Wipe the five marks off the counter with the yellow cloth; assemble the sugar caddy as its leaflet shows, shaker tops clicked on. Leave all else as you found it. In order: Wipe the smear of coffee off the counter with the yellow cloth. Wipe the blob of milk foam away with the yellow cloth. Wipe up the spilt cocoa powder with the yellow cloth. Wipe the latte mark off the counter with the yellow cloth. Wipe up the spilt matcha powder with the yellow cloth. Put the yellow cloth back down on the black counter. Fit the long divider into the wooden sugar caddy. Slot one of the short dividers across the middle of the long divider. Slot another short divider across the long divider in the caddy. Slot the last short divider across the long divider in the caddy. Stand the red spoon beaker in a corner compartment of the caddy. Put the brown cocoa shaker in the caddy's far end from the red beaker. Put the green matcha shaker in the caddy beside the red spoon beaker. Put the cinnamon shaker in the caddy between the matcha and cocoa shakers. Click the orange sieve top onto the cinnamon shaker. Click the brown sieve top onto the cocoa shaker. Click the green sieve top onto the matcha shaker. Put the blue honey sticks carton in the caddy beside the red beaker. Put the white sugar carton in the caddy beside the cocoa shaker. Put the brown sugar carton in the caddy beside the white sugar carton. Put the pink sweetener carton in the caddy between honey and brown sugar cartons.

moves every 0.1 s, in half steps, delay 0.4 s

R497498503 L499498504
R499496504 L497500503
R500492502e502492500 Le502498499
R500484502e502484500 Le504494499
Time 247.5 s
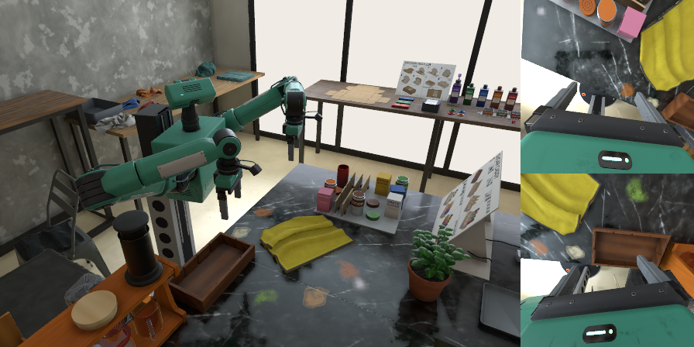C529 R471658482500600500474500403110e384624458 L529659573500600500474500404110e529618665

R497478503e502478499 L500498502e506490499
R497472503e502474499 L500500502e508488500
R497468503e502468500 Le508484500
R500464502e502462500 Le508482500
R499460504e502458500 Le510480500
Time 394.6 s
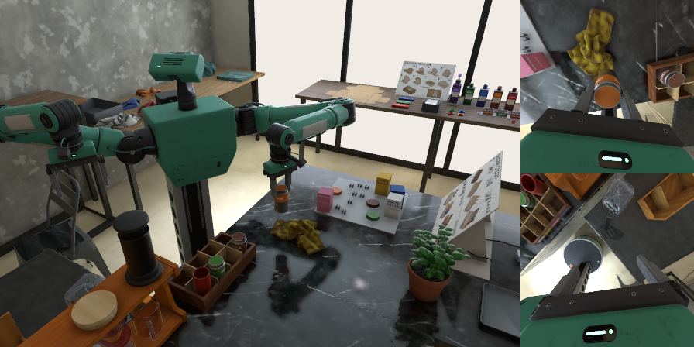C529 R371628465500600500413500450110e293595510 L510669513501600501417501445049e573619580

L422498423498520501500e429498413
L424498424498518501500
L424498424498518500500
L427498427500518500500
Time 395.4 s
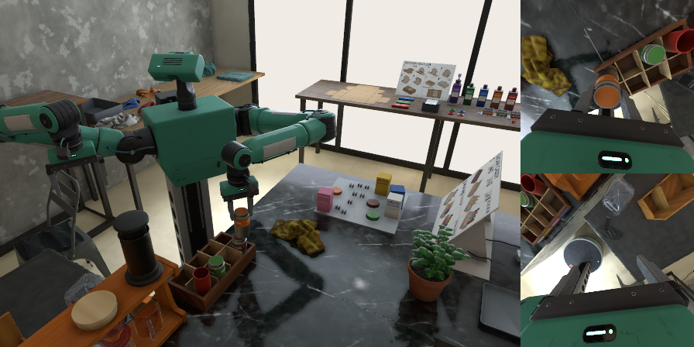C529 R371628464500600500413500450110e293595510 L477670480501600500405501469049e546617542

hold
L501498504
hold
hold
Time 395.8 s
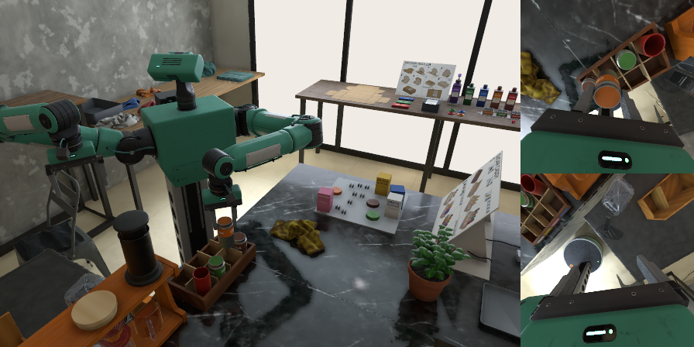C529 R371629464500600500413501450110e293594510 L467670470501600500403501476049e535618533

hold
L503496505
hold
hold
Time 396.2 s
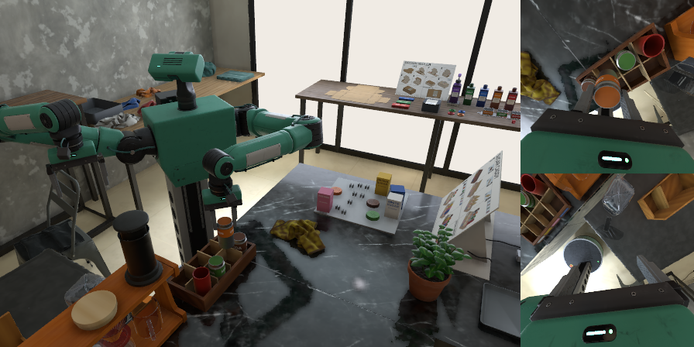C529 R371628465500600500413500450110e293594510 L467670470500600500403500476049e535618533

hold
L501514502
L501534504
L503554505
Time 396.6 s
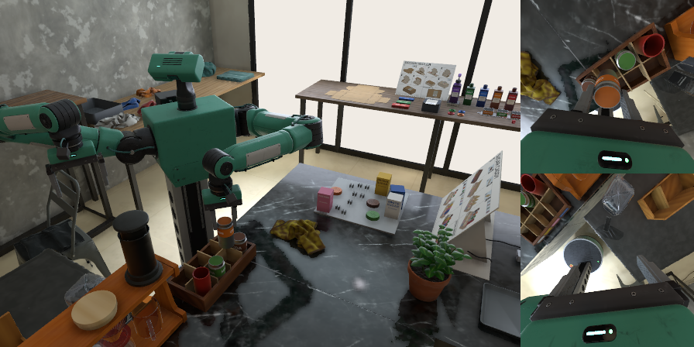C529 R371628465500600500413500450110e293594510 L467670470500600500403500476049e535618533

L503564503
L501574502
L500572502
L500560502
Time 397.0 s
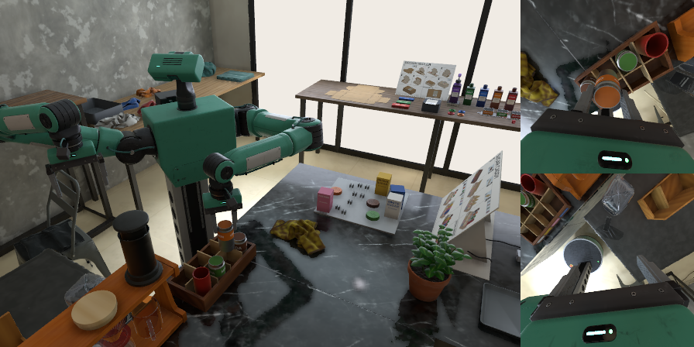C529 R371628465500600500413500450110e293594510 L467674470500600500403500476049e536620533

L501546504
L501534504
L501526504
L501512502
